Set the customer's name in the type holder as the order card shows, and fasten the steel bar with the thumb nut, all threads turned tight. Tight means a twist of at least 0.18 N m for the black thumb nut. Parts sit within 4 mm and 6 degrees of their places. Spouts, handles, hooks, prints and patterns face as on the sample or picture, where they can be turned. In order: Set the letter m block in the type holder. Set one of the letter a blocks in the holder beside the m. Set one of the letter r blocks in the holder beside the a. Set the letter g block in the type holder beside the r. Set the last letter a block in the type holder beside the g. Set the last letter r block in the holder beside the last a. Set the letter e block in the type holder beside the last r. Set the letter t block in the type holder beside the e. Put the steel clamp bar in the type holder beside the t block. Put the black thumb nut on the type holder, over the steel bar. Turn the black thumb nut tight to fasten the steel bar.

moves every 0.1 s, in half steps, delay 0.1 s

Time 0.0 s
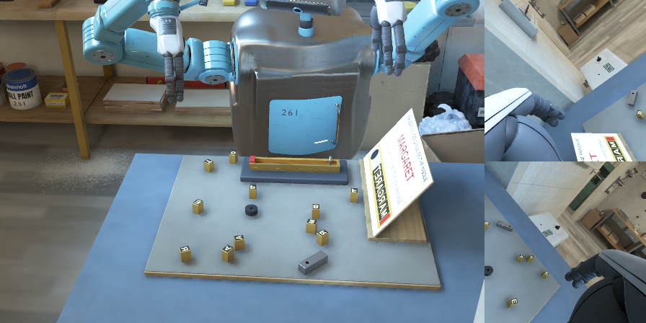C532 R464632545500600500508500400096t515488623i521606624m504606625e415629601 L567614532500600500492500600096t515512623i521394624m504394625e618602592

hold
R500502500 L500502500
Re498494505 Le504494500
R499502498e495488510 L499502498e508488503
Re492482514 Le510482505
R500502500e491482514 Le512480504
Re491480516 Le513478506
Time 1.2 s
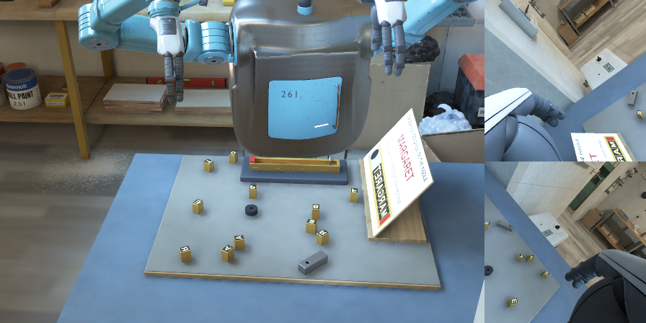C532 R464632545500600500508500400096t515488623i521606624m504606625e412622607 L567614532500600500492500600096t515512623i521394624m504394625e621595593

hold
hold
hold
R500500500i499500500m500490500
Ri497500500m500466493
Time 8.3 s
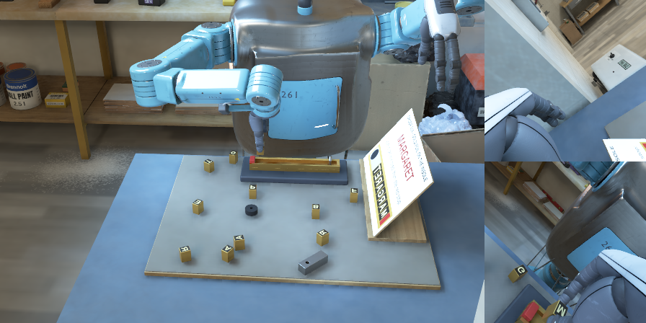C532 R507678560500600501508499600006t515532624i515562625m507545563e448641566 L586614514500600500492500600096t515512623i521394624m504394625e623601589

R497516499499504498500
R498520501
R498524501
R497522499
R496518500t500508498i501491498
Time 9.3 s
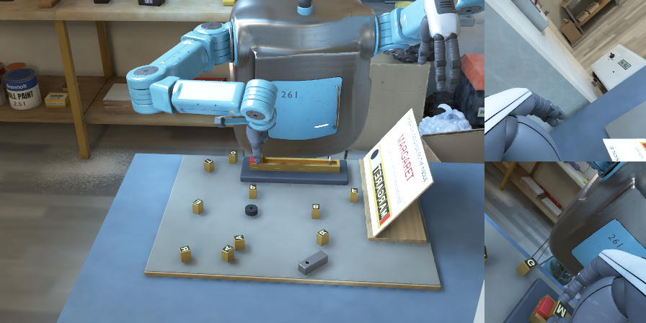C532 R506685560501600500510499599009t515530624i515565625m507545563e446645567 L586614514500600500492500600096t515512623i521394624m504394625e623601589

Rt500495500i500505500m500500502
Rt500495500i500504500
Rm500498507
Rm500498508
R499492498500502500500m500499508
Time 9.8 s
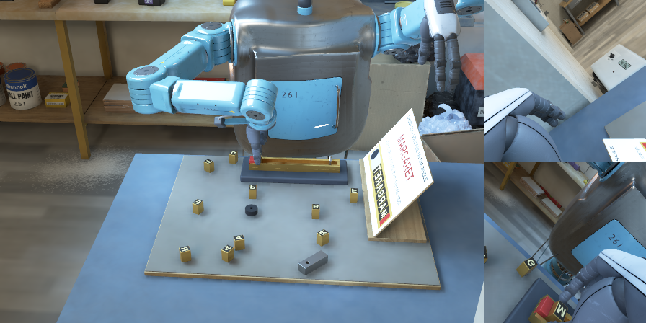C532 R506685560501600501510499599016t515525624i515569625m507543570e446645567 L586614514500600500492500600096t515512623i521394624m504394625e623601589

R498482494499504498500m500500502
R494468474500514494500m500500502
R488458449498528490500m500501502
R482462415496548484500m500500502e479482513
R475476387491564478500m500501502e474490515
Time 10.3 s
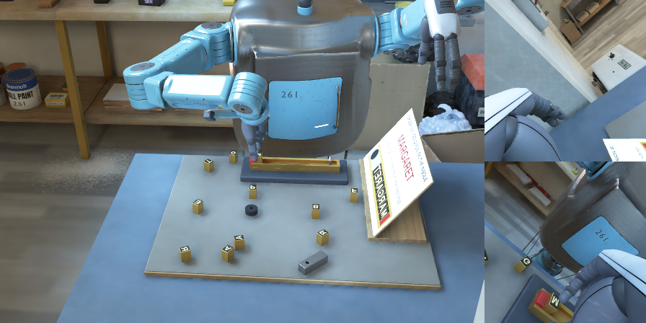C532 R503676546511599497537499593016t515525624i515569625m507543574e443642568 L586614514500600500492500600096t515512623i521394624m504394625e623601589

R473490371486574475500e474500515
R471500365482578477500e475506514
R473504365479578480500
R473508367476578484500
R478518378476572488500
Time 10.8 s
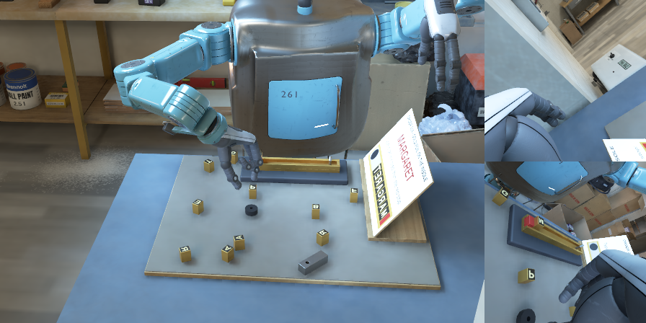C532 R497676513518594473585499553016t515525624i515569625m507544574e438643571 L586614514500600500492500600096t515512623i521394624m504394625e623601589

R482528393477562492500e491512506
R488530425483544494500
R494524457488526498500
R497516482
hold
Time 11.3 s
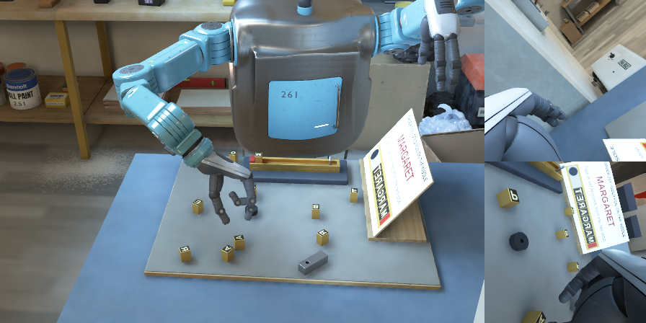C532 R494682495510590457598500521016t515525624i515569625m507544574e437646571 L586614514500600500492500600096t515512623i521394624m504394625e623601589

hold
hold
R502504499498500501500
R503510497
R503520492
R505528490
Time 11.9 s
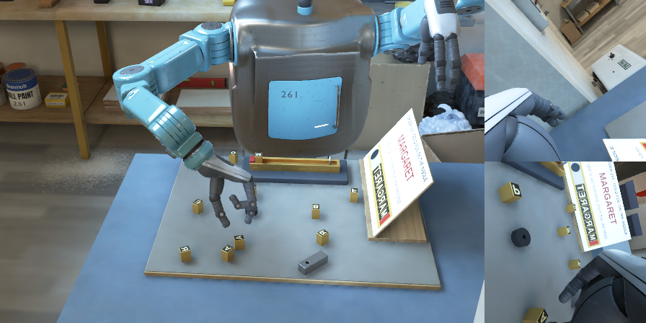C532 R494683495509589456598500521016t515525624i515569625m507544574e438647571 L586614514500600500492500600096t515512623i521394624m504394625e623601589

R505534490
R502532488t500502500i500497500
R501524491t500504500i500495500
R500514496
R501506497t500504500i500495500
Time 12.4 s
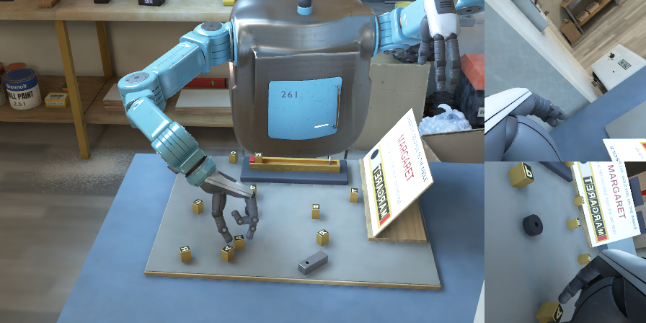C532 R495691492509589456598500521011t515528624i515565625m507544574e440650570 L586614514500600500492500600096t515512623i521394624m504394625e623601589

Rt500503500i500495500
Rt500503500i500495500
R500500500499500498500t500499500i500498500
Rt501504499i501495498m500500499
Rt501509498i502491497m500500497
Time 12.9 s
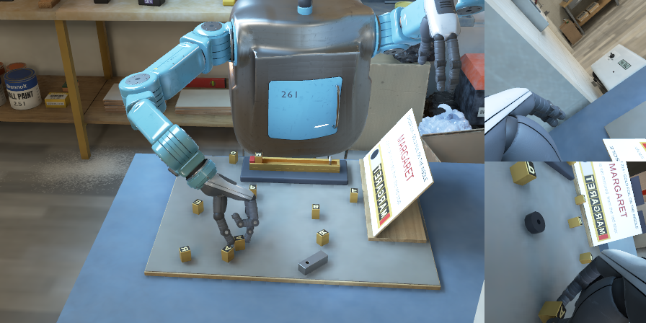C532 R495691492510589455598500521009t515529624i515562626m507544574e440651570 L586614514500600500492500600096t515512623i521394624m504394625e623601589

R500498500t501513496i502488496
R500490500m500500497
R500478504500498500500t501513496i501488496m500500497
R504460520500490500500t501512497i502488496m500500497
R507444540500480500500m500500497
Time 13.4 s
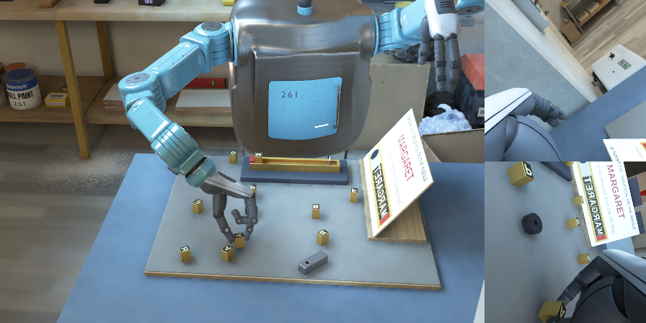C532 R495687493511589456597500524006t515531624i516561625m507544570e439649570 L586614513500600500492500600096t515512623i521394624m504394625e623601589

R514442570500464500500m500500497e475474514
R520450595500450500500e472478517 Le500494504
R523466613500440500500m500500497e473492519
R524482622500434500500e477502518
R528496625502432499500m500500497e484506513
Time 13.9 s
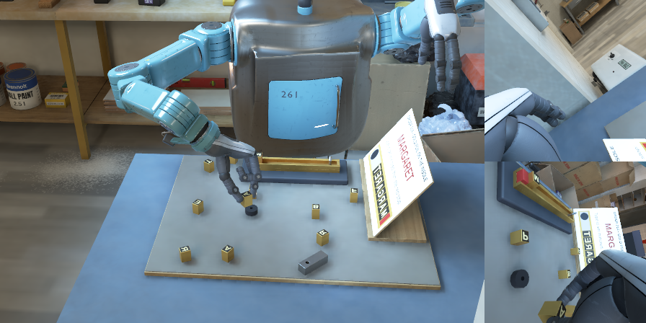C532 R500676516527588462580500560006t515531624i516561625m507544566e432645575 L586614514500600500492500600096t515512623i521394624m504394625e623600590

R528502625503432501500e488508509
R528502625503432501500e495508504
R529502622502434499500m500501498e500508500
R527506606502442499500e507508495
R521510586502452499500e510508492
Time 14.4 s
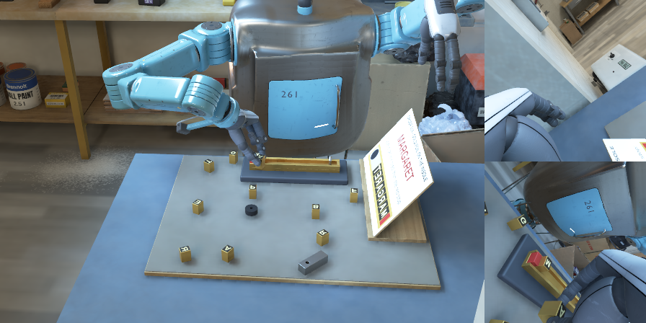C532 R509676551544589486528501596007t515531624i516561625m507545563e431647576 L586614514500600500492500600096t515512623i521394624m504394625e623600590

R514510557502468499500
R507510529503482501500
R503504512
R501502504
hold
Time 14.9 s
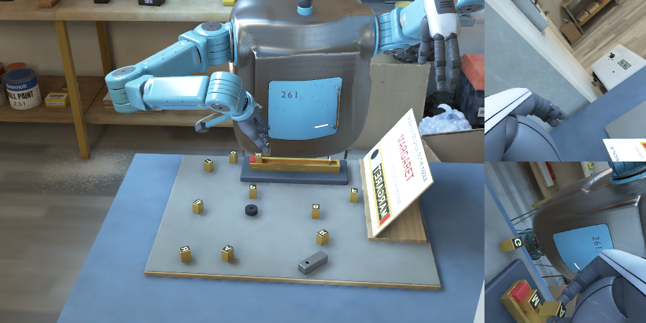C532 R511678560545589494512500599007t515531624i516561625m507545562e432648575 L586614514500600500492500600096t515512623i521394624m504394625e623600590

hold
R500502500501500497500
R499506498
R499510498502500499500
R499516498502502499500
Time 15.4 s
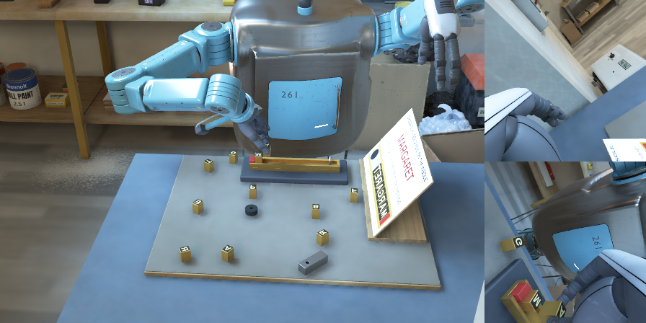C532 R511680560546589495512499599007t515531624i516561625m507545562e432649575 L586614514500600500492500600096t515512623i521394624m504394625e623600590

R500520500
R498524501
R496520500
R496516500t501509497i501491497
R496510500t500503499i500497499
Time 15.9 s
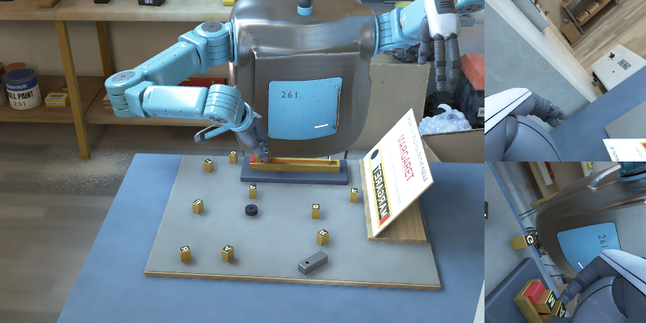C532 R510685560547588495513499599007t515531624i516561625m507545562e431652576 L586614514500600500492500600096t515512623i521394624m504394625e623600590

R496506500t500499500i500501500
Rt500499500i500501500
Rt500498500i500501500
Rt500497500i500502500
Rt500495500i500506500m500500502
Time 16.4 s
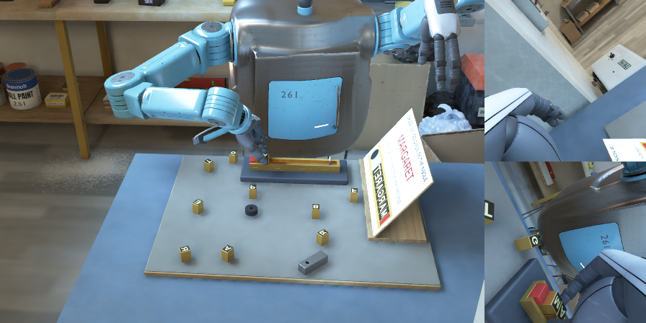C532 R509686559547588495513499599012t515528624i516564625m507545562e431652576 L586614514500600500492500600096t515512623i521394624m504394625e623600590

Rm500499506
Rm499500507
Rm499500506
R502492499m499500506
R503482497500502500500m500500502
